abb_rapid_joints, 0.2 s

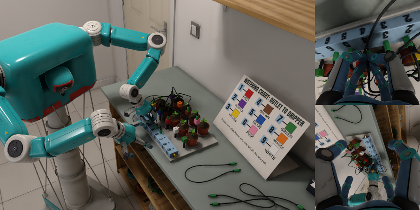R joints 60 23 -30 76 73 -81 -134, 564 -38 248, 13 63 -76, -99 6 -12, 100, tips 0 -57 124, 57 0 123, 0 57 123, -57 0 123. L joints 72 48 -96 118 52 -93 94, 402 267 83, 28 42 -86, -95 3 -30, 5, tips 0 10 119, 9 0 119, 0 -8 119, -9 0 119. Torso joints 527. Base. Camera 1094 -652 1003, -47 66 -59, 81 58 0
T_ROB_R: MoveAbsJ [59.6,22.9,-29.5,76.4,73.5,-81.4,-133.6], vmax, fine, tool0;
T_ROB_R: g_MoveTo 100.1;
T_ROB_R: Set_thumb [0.0,-57.0,123.5];
T_ROB_R: Set_index [56.6,0.0,123.4];
T_ROB_R: Set_middle [0.0,56.6,123.4];
T_ROB_R: Set_ring [-56.6,0.0,123.4];
T_ROB_L: MoveAbsJ [71.6,48.5,-95.6,117.7,52.0,-92.6,93.6], vmax, fine, tool0;
T_ROB_L: g_MoveTo 4.8;
T_ROB_L: Set_thumb [0.0,9.9,119.4];
T_ROB_L: Set_index [9.3,0.0,119.2];
T_ROB_L: Set_middle [0.0,-8.4,118.6];
T_ROB_L: Set_ring [-8.7,0.0,118.6];
Set_torso [527.2];
Set_base [0.0,0.0,0.0];

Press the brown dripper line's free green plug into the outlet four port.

T_ROB_R: g_MoveTo 100.7;
T_ROB_R: Set_thumb [0.0,-57.1,123.5];
T_ROB_R: Set_index [56.9,0.0,123.4];
T_ROB_R: Set_middle [0.0,56.9,123.4];
T_ROB_R: Set_ring [-56.9,0.0,123.4];
T_ROB_L: MoveAbsJ [71.0,47.6,-96.4,116.8,51.1,-93.1,93.8], vmax, fine, tool0;
T_ROB_L: g_MoveTo 0.0;
T_ROB_L: Set_thumb [0.0,-3.7,110.3];
T_ROB_L: Set_index [-11.2,0.0,104.0];
T_ROB_L: Set_middle [0.0,11.1,104.3];
T_ROB_L: Set_ring [10.9,0.0,104.5];
Set_base [0.1,0.1,0.0];
